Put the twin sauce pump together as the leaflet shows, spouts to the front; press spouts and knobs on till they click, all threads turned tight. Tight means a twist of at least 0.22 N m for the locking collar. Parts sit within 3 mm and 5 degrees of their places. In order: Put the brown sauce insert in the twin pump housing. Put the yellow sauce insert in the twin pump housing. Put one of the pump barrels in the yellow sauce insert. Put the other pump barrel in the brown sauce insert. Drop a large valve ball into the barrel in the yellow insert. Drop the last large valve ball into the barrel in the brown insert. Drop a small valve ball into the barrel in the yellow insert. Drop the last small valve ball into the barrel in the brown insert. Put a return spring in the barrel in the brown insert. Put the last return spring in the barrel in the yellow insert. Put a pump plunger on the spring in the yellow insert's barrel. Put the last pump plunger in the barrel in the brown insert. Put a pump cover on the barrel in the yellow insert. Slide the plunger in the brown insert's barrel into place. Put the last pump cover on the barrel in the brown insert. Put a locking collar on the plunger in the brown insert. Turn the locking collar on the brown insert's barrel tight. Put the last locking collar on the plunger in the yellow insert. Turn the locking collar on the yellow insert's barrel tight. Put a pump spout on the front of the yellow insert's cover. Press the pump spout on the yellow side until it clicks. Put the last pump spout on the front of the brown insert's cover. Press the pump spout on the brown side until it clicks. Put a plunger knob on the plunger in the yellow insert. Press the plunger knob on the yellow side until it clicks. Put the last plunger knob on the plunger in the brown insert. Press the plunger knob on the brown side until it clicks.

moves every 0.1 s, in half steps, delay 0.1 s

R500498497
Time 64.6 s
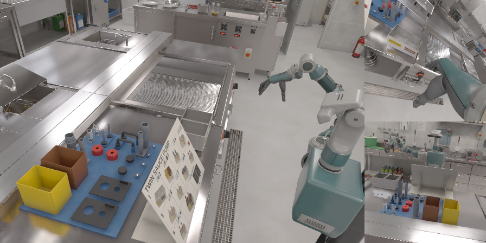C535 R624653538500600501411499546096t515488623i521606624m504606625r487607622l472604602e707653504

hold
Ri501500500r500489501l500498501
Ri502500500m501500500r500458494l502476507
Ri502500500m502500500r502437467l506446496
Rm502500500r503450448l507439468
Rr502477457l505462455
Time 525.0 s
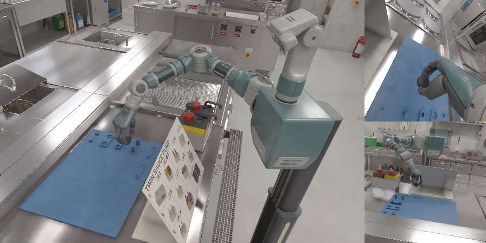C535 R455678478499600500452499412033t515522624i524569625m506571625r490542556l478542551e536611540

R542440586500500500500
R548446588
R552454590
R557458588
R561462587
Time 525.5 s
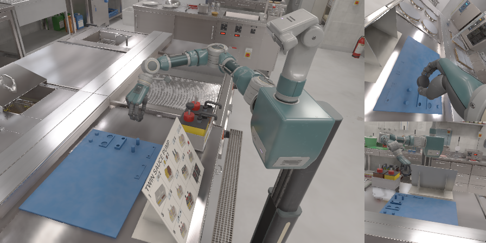C535 R466665499498600499452499412033t515522624i524569625m506571625r490542556l478542551e551611548

R566468587
R571472585
R573474582501500501500
R578478578
R582482576e576528502
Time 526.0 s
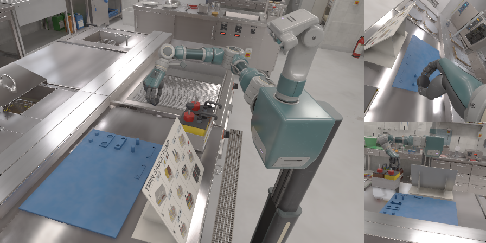C535 R482657521498600499452499412033t515522624i524569625m506571625r490542556l478542551e572615553

R587486574e572530500
R589490569e573530496
R593492565e572530492
R596496562
R597498558
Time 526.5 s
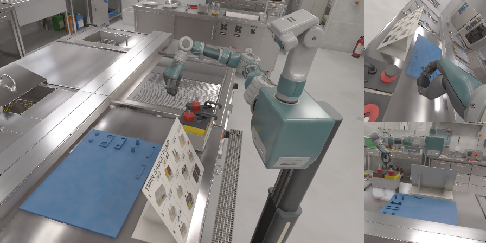C535 R504654540497600500452498412033t515522624i524569625m506571625r490542556l478542551e592622552

R598504554
R596510548
R581516540500500500500e552520481
R560522527e539522482
R536518515e521512490
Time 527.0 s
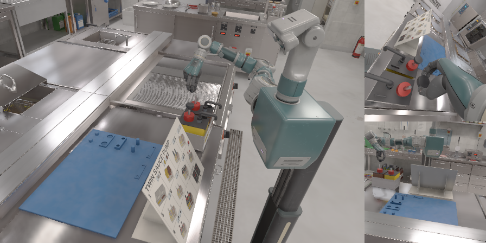C535 R528656553497600500452498412033t515522624i524569625m506571625r490542556l478542551e610628548

R516510504
R504504499
hold
hold
hold
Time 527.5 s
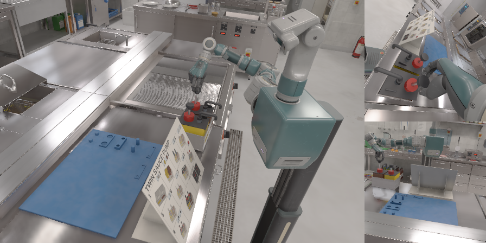C535 R533659556497600500452498412033t515522624i524569625m506571625r490542556l478542551e613630546

hold
hold
R497498497
R496498496
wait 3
R500508494
R498516493499500499500
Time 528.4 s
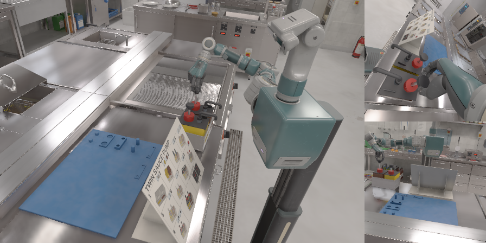C535 R532659555497600500452498412033t515522624i524569625m506571625r490542556l478542551e613630546

R498514493
R499506496500500497500
hold
hold
hold
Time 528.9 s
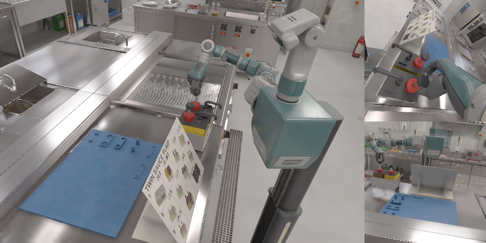C535 R532662555499600499452499412033t515522624i524569625m506571625r490542556l478542551e612629546

R500498497499500501500
R500500497
R500504497
R500508497
R500512497
R500512497
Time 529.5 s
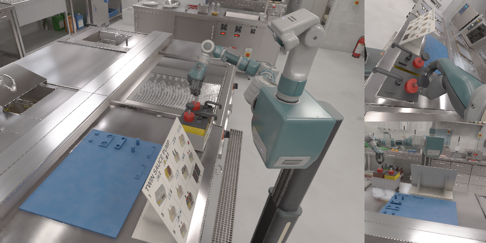C535 R532662555498600498452498412033t515522624i524569625m506571625r490542556l478542551e613630546

R500512497
R500510497
R500508497
hold
hold
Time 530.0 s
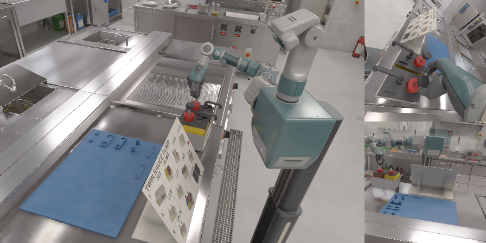C535 R532666555498600498452498412033t515522624i524569625m506571625r490542556l478542551e613630546

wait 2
R500500497t500508499i500496499m500495499
Rt500499500i500499500m500499500
Ri500501500m500501500
Rt500499500i500502500m500502500
Rt500499500i500503500m500503500
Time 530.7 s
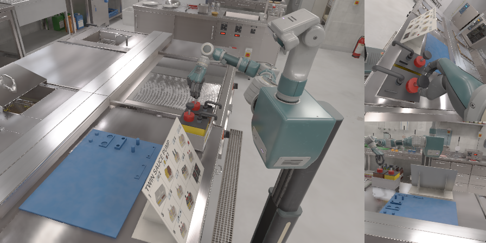C535 R532666555498600498452498412036t515520625i524570625m506572626r490542556l478542551e613630546

Rt500498500i500503500m500503500
Rt500495500i500506500m500505500r500500503l501498502
Rt500496500r500499504l501498503
Rr501497504l501498506
Rr500499505
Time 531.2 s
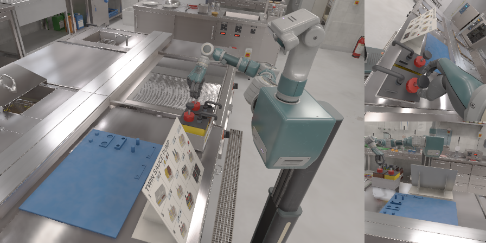C535 R532666555498600498452498412047t515516625i524577625m506578626r490542559l479540553e613630546

R501494499
R501486499500500497500r500500504l500500502
R503478497501500496500t500502500i500499500m500498499r500500503l500500502
R500474497t501507499i499497500m500496499
R500480497t500503500i500498500m500497500
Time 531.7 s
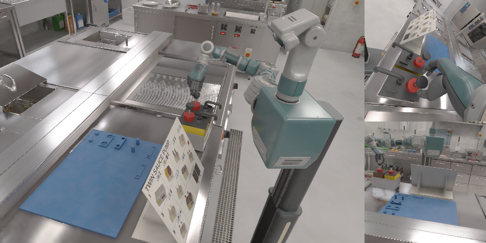C535 R532663555500600499452499412046t515516625i524577625m506577625r490540565l479539559e613629546

Rt500504500i500498500m500498500
R500498497t500509499i500495499m500495499r500500498l500500498
Rt500501500i500497500m500497500r500500501l500500501
Rt500504500i500493500m500493500
Rt500507501i500490501m500490501
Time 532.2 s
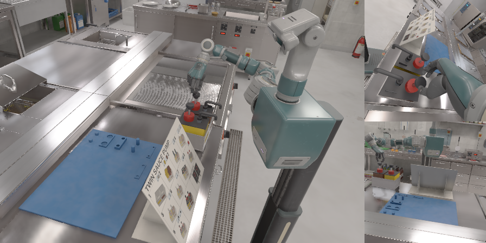C535 R532661555500600499452499412033t515524624i524572625m506571625r490540565l478539559e612629547

Rt500503500i500499500m500499500r500499500l501500500
Rt499500500i500499500m500499500
Rt500503500i500496500m500496500
Rt500504499i500496499m500497499r500501500
Rt501511497i499494498m500495498r500501498l500500498
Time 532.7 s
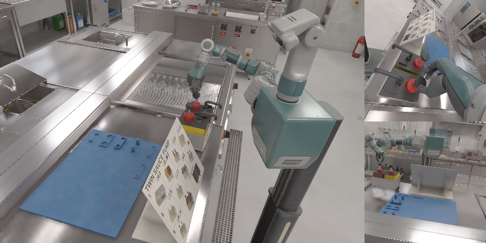C535 R532661555500600499452499412020t515529625i524564626m506564625r490540566l479539560e612629547

Rt500502500i500498500m500498500r500501500l500499500
Rt500503500i500498500m500498500l500500499
Rt500507498i500496499m500496499r500500498l500501498
Rt500499500i500501500m500500501r500500501l500500501
Rt500502500i500499500m500498500r500500499l501500500
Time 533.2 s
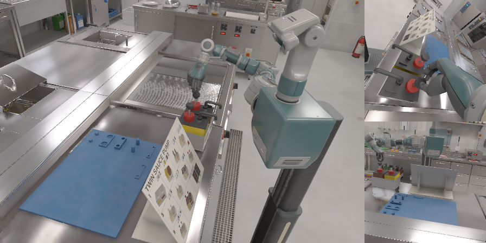C535 R532661555500600499452499412006t516538622i523559624m506559624r490541564l479540558e612629547

R500504497t499495502i500502501m500500501r500500502l500500502
R500508497t500500502i500497501m500496501l500500501
R500512497t500502501m500496501
R500514497t500504500i500495500m500495500
R501520499t500506500i500494500m500494500
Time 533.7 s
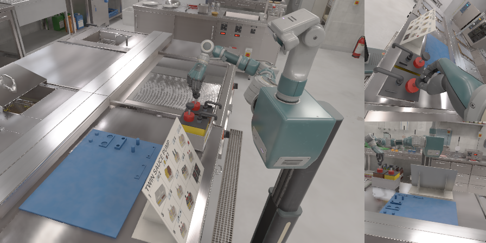C535 R532662555500600499452499412006t516536625i524558626m506556626r490541566l479539560e612629546

R501528499i500494500e499512499
R500534500t499508499i500495500m500497500
R499540501t500511497i500497499m500497499r500500499
R499542501t500517494i499494497m499495497r500500497l500500498
R499540501t501523492i498491496m499493496l501500497
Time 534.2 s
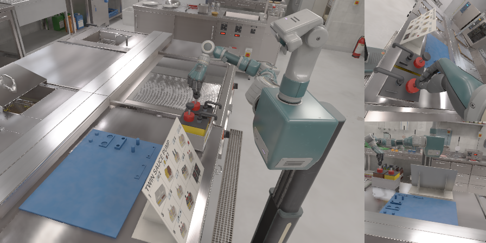C535 R532663554499600500452499412000t516536626i524552626m506549625r490541566l478539560e612629546

R499528501t501522492m499494497r500500497
R496512496r500500497l501501497
R497496494r500500497
R497482494r500500497l500500498
R498480493r500500497l500500498
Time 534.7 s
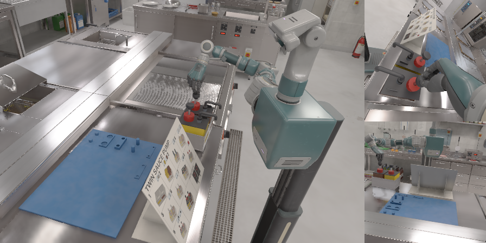C535 R532663555501600499452500412000t516543624i524550625m505547623r490541561l479540555e612629547

R501484493l500501498
Rr500501497l500501498
Rl500501498
hold
Rr499501499l500501499
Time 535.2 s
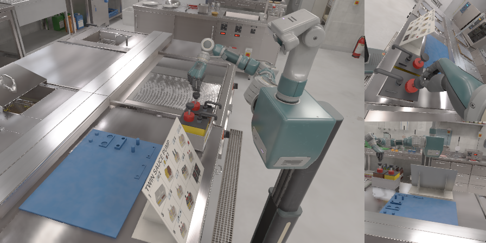C535 R532660555500600499452499412000t516544624i524550625m505547623r490541557l478541552e612629547

Rl500501499
Rt500508497i498497499m501499500r500501498l500501498
R501494496t499502499i499500500m500502501
R500468497t499494500i501508501m501510502r500500501l501499501
R500442497t499478501i502522502m500525503r500498507l501498506
R499426496t499468500i501530500m500534501r500498506l501498508
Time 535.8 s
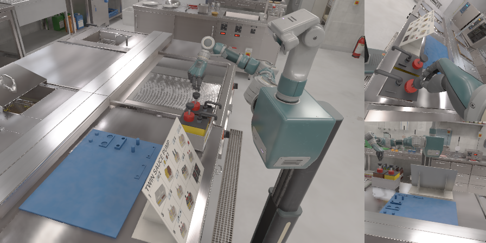C535 R532656555500600499452499412000t515540624i524555626m506553625r490542556l478541551e612628547

R499426496t500472500i500525500m500527500r500499508l500499505
R499436496i499514499e487476507
R500454497t500495500i499505499m500504499l500500502e490468507
R500474497t500499500e500472503
Re501480501
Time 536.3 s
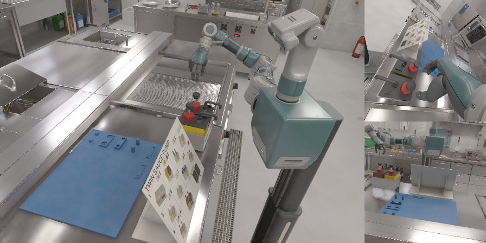C535 R532641555500600499452499412060t515509625i524584626m506584625r490540566l478540558e608623549

R500496497
Rl500499501
hold
hold
hold
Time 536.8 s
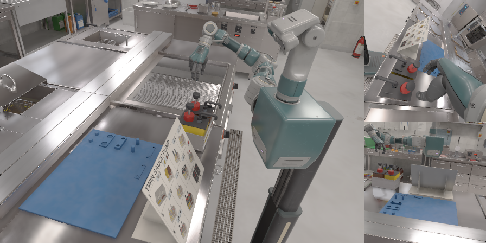C535 R532640555500600499452499412060t515509624i524584625m506584625r490540566l478539560e609620549

hold
hold
hold
hold
hold
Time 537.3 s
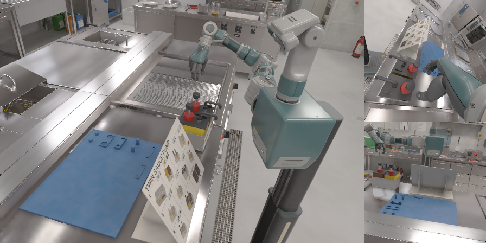C535 R532640555500600499452499412060t515509625i524584625m506584625r490540566l478539560e609620549

done
